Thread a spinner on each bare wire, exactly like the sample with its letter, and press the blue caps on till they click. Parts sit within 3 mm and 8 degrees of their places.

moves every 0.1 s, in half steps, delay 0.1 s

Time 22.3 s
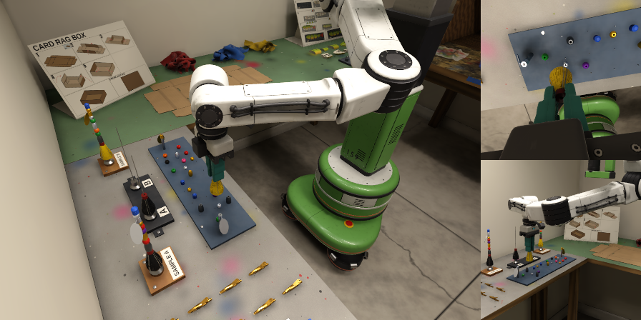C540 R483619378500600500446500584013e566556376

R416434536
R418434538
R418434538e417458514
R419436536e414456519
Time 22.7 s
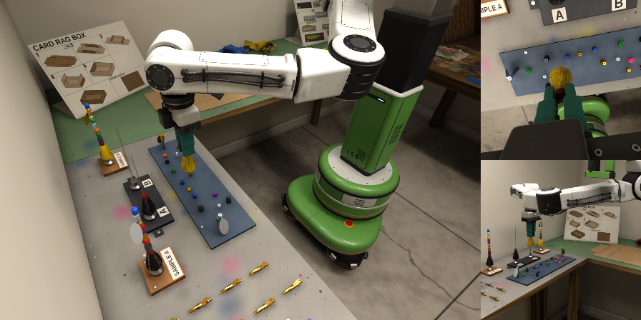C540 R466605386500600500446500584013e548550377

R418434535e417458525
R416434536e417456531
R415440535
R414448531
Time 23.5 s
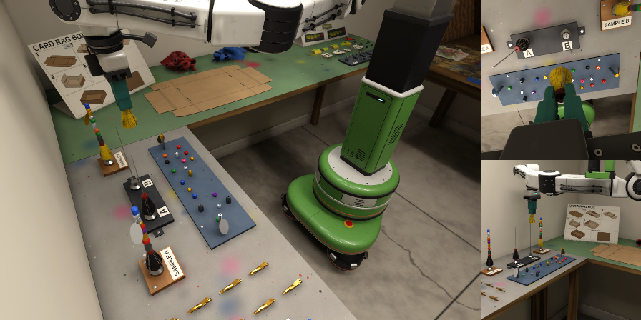C540 R430583398501600500446500584013e512534392

R472500499
R487502498
hold
hold
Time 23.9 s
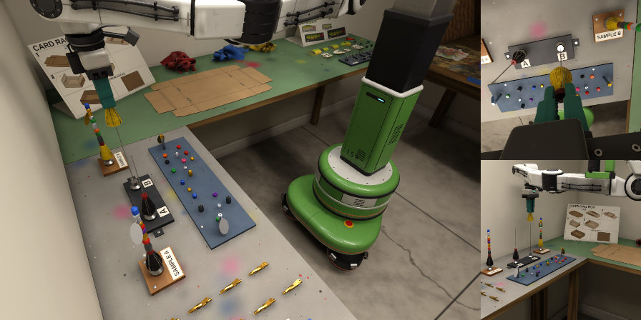C540 R423583398500600500446500584013e505533398

hold
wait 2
R501508501
R501516501500498500500
R503518500
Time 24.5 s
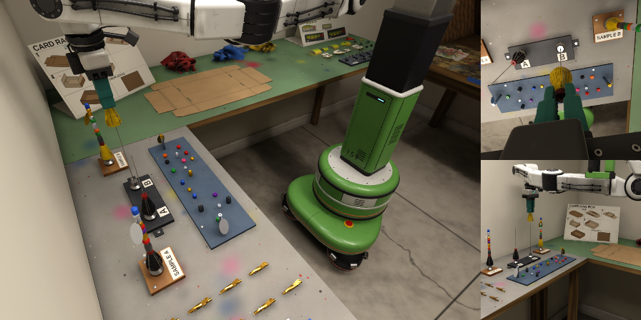C540 R423584399500600500446500584013e505534398

R501518499
R500528500
R499540501e499518501
R501556501e504526499
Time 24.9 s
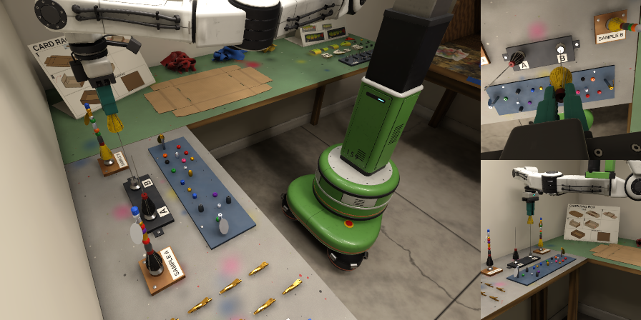C540 R423588398500600500446500584013e505537398

R501566501e503532500
R500576500e503538503
R500576500
R500574500
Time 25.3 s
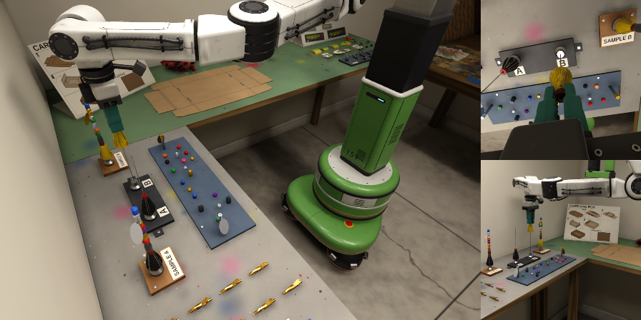C540 R423602399500600500446500584013e506543398

R500570500
R500554500
R501538501
R500518500
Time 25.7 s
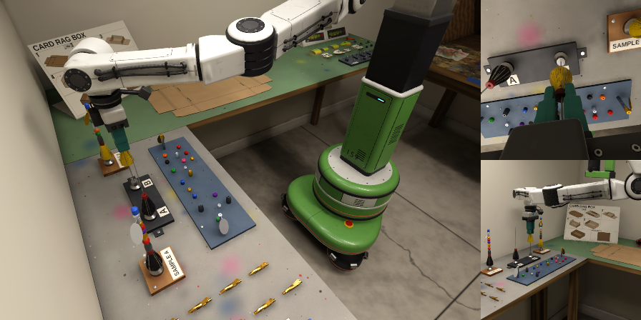C540 R423616399500600500446500584013e505551400

hold
hold
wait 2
R501498501500500500512
hold
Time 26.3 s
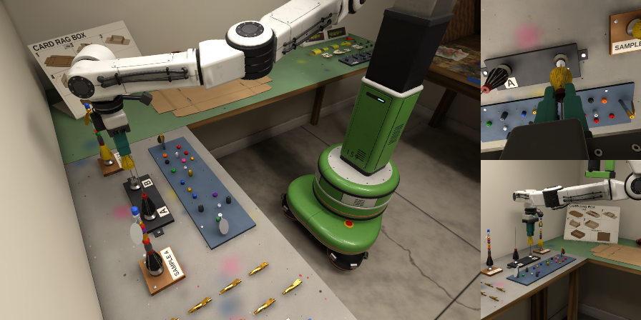C540 R423619399500600500446500584013e505552400

hold
hold
R500500500
hold
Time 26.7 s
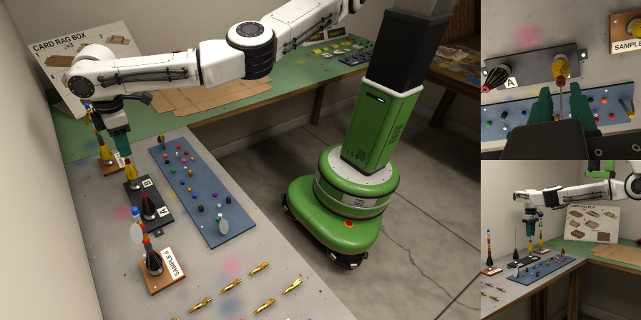C540 R423618399500600500446500584025e505552400

R507500505
R518498511
R539494521e535500467
R561490536e556500454
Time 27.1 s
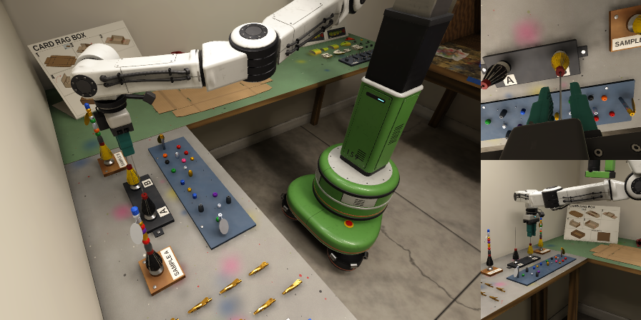C540 R426618400500600500446500584025e507552399

R585492533e574508445
R601502518e587516444
R606516494e594520449
R604528474e598522456
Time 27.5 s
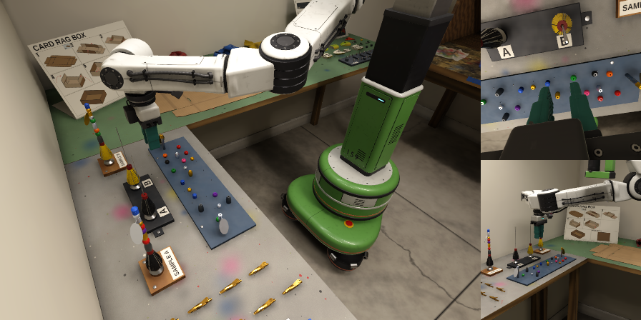C540 R443618405499600499446500584025e522554388

R602536460e599524463
R599538454e597524470
R598538456e600522476
R597536457e600518481
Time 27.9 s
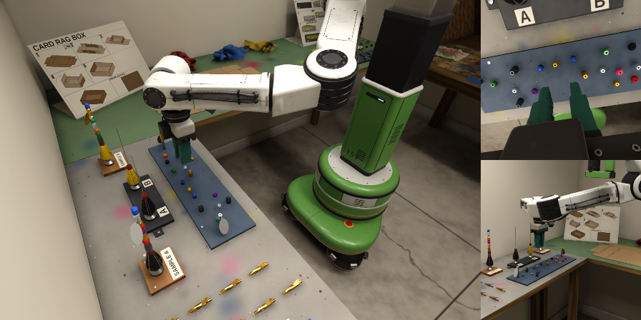C540 R464625397500600500446500584025e542558381

R597538457e598518488
R594542457e595518494
R582548462
R568554470
